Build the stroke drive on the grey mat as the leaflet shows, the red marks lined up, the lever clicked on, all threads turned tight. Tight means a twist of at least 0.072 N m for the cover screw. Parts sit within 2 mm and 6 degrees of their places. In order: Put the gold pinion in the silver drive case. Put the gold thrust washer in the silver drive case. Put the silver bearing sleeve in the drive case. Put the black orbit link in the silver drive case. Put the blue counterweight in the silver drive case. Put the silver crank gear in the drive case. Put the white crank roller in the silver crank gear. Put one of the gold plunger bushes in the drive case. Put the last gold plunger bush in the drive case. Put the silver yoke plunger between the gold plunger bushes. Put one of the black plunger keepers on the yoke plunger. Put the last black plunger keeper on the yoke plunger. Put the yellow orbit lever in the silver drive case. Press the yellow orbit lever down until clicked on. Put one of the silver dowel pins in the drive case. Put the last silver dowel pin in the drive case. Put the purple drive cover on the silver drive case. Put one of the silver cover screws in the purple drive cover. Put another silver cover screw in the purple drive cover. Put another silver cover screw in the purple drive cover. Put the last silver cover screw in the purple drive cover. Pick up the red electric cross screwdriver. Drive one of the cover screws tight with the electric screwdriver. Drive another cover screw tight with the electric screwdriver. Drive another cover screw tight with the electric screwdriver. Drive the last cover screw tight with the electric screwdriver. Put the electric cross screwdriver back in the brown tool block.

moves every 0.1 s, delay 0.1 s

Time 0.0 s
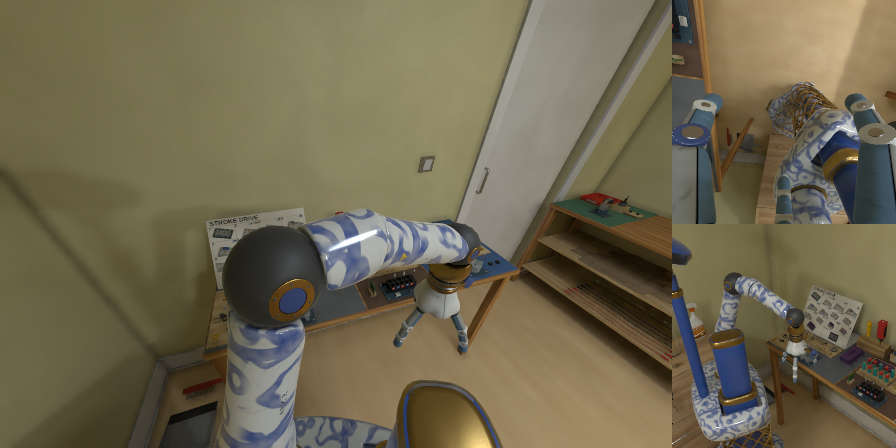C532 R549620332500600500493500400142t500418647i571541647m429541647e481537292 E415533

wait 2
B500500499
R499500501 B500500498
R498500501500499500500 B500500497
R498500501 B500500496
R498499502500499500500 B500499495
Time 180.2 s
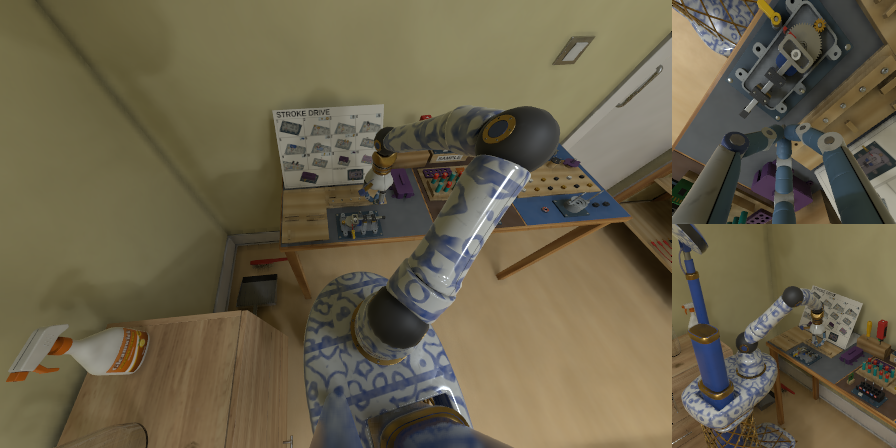C557 R529658380500600500469500595003t500491646i508504646m491505647e561549321 E486557

R483509456499502501500
R488518469
R493521484
R497519495
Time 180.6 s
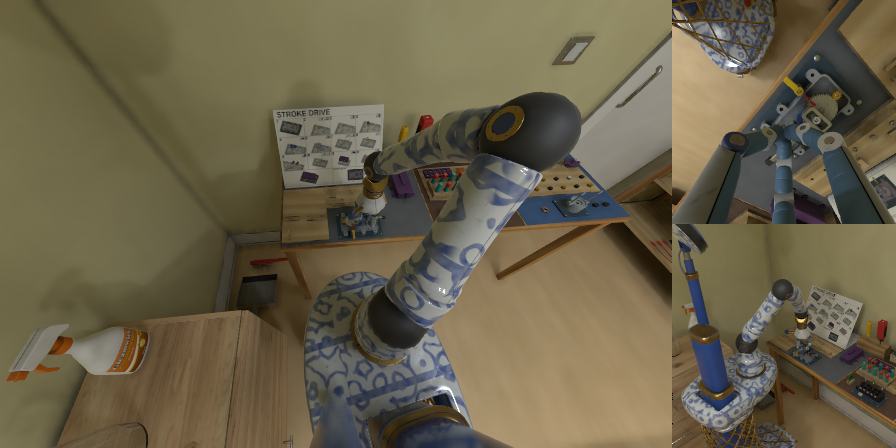C557 R522663361499600500472500596003t500491646i508504646m491505647e555541314 E486557

R500511499
R500504500500500500500
hold
hold
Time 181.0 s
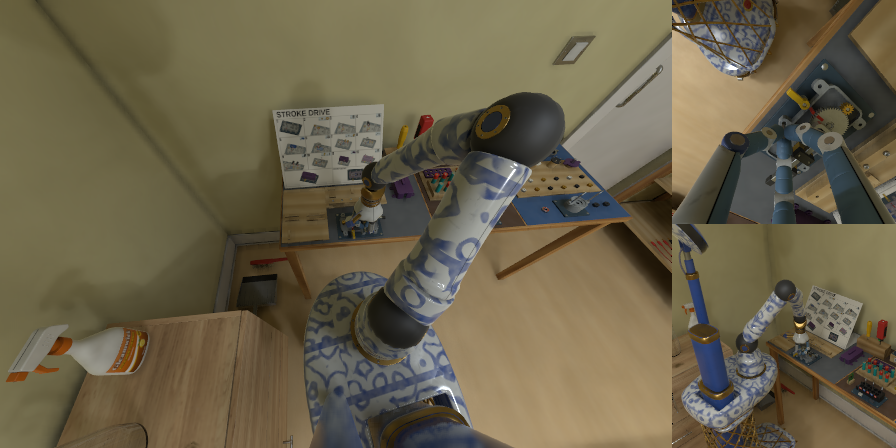C557 R521668359499600500472500596003t500491646i508504646m491505647e554543318 E486557

R500501500
R500502500
R500503500
R500503500
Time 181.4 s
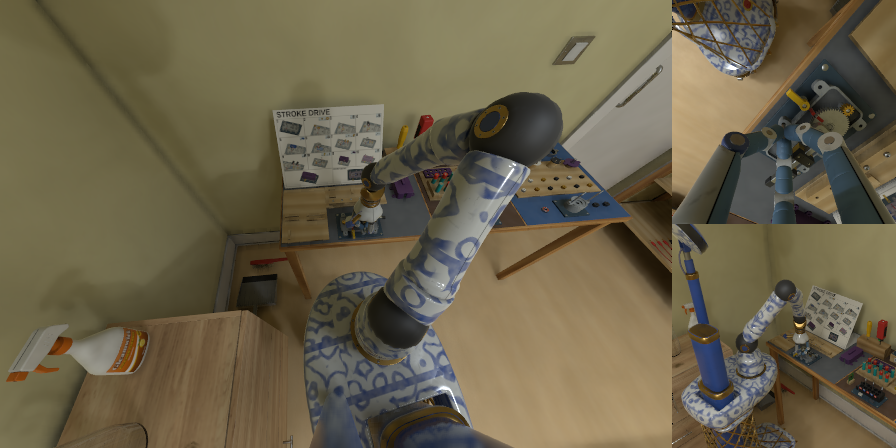C557 R521668359499600500471500596003t500491646i508504646m491505647e554543318 E486557

R500502500
R500502500
R500503500
Rt500502499i498499499m504497498
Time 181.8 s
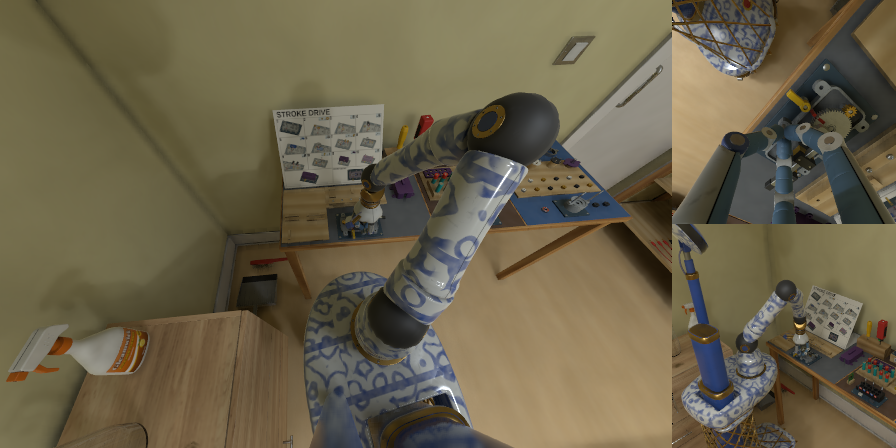C557 R521670359499600500472500596003t500491646i508504646m491505647e554544319 E486557

R500501500t500501500i499500500m501499500
Rt500499500i501500500m499500500
Rt500498500i501501500m499501500
Rt500498500i502501500m498501500
Rt500497500i502502500m498502500
Rt500496500i504502500m496502500
Rt500496500
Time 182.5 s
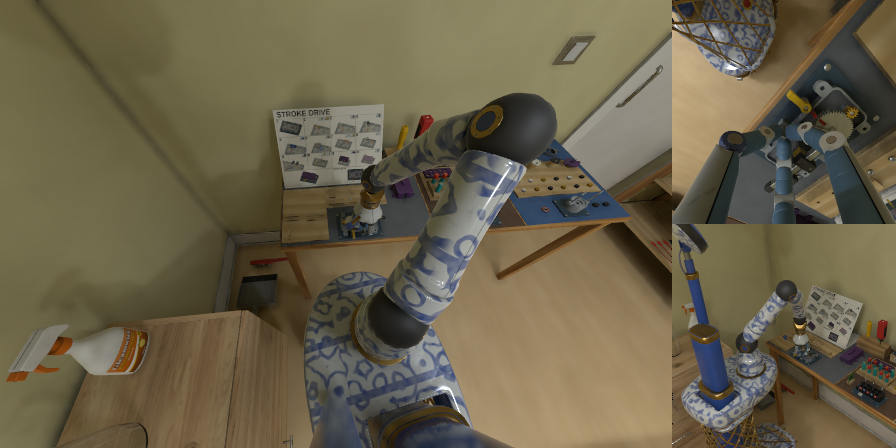C557 R521670359499600500472500596007t500489647i510505646m489506647e554544320 E486557

Rm498501500
hold
Ri501501500
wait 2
R501494500e503498495
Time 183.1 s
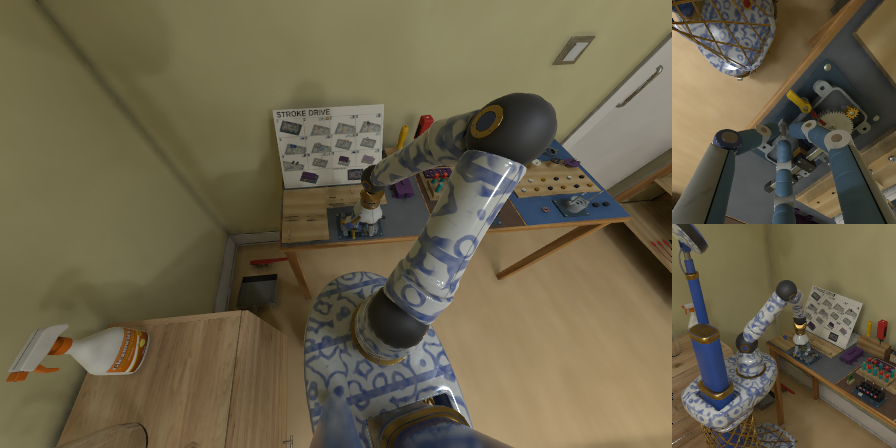C557 R521670359499600500472500596015t500485647i513508646m487508647e554544320 E486557

R501489500501500499500t500503500i498499500m503498500e502495491
R500491500t500505500i496498500m505497500e500496494
Rt500505500e500498498
Rt500505500i496498500m505497499
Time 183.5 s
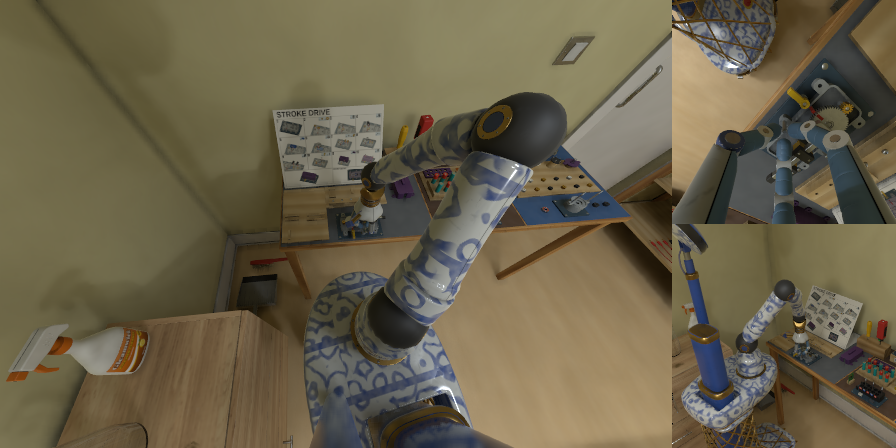C557 R521667359500600500472500596009t500488647i511507646m489506647e555543317 E486557

Rt500505500i496498500m505497499
Rt500505500i496498500m505497500
Rt500504500i496498500
R500501500i496497500
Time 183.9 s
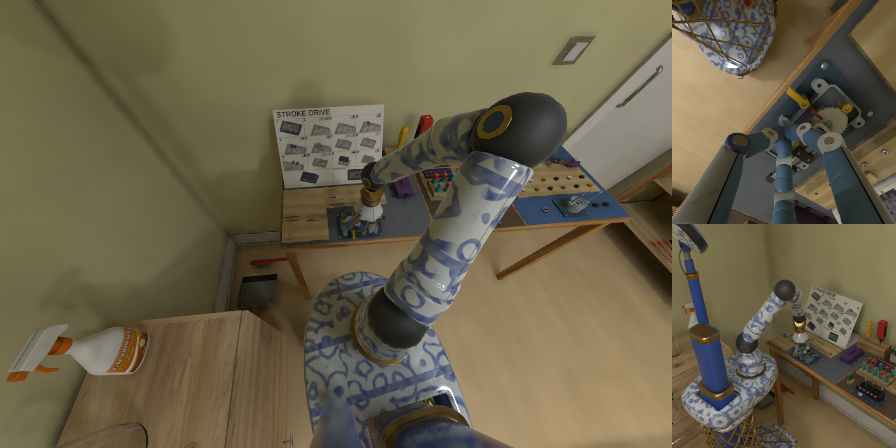C557 R521667359500600500472500596000t500493647i508505647m493504647e555543317 E486557

R500503500t500504498i496497498m505497497
R500503500t500505498m505496497
R500503500i496497497m506496497
R500503499
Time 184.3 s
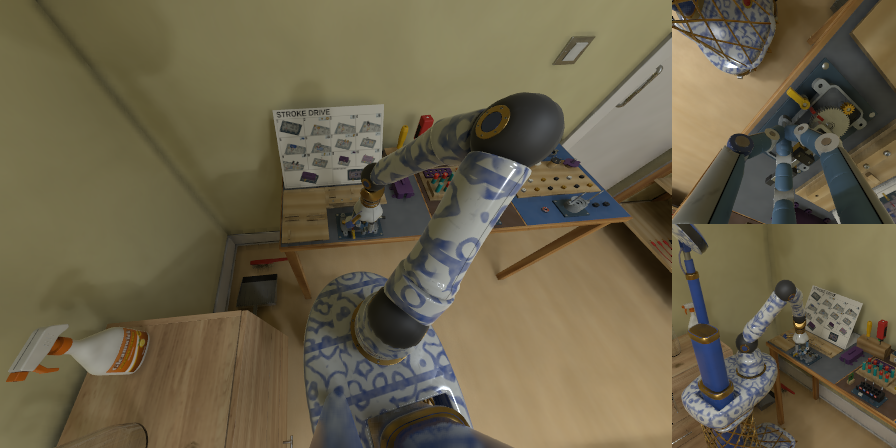C557 R521668359500600500471500596000t500494647i507504647m495503647e555543318 E486557

R500504499i498499499m504497498
R500506500
R500507500
R500507500
